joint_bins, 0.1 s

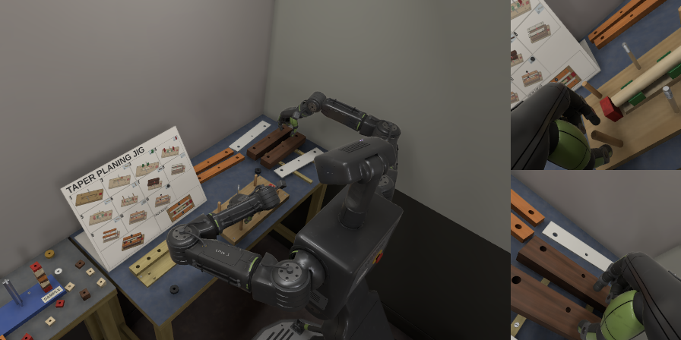R joints 83 71 -80 80 81 -56 11, 560 -479 136, 1 0 -100, 100 -1 1, 27, tips 15 18 124, 15 76 125, 7 43 74, -10 40 66, -21 39 60. L joints 80 16 -90 121 43 -102 100, 399 -16 92, 2 1 -100, -100 0 -2, 16, tips 15 -25 124, 15 -69 126, 6 -43 72, -10 -40 63, -22 -40 57. Torso joints 432. Base. Camera -189 710 1204, 44 -58 -68, -75 -65 7

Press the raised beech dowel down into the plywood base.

128 128 128 128 128 128 128 71 128 128 128 128 128 128 128 128 128 128 128 128 128 128 128 128 128 128 128 128 128 128 43 128 128 128 128 128 128 128 128 128 128 128 129 128 128 128 128 128 128 128
